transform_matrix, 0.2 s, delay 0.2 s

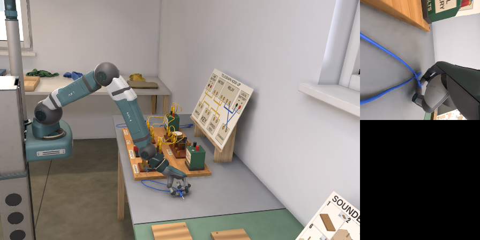R 549 -389 6, 3 -61 -79, 100 2 2, 1, tips 18 36 106, 18 60 107, 6 45 63. Base. Camera 38 -1443 755, 39 86 -33, 92 -39 7
matrix: -0.002 0.999 0.032 0.549 0.794 0.021 -0.607 -0.389 -0.607 0.025 -0.794 0.006; gripper: 0.001; thumb: 0.018 0.036 0.106; index: 0.018 0.060 0.107; middle: 0.006 0.045 0.063
base: 0.000 0.000 0.000

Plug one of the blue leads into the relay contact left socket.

matrix: 0.000 1.000 0.030 0.549 0.793 0.018 -0.609 -0.389 -0.609 0.024 -0.793 0.035; gripper: 0.000; thumb: 0.019 0.042 0.103; index: 0.019 0.054 0.105
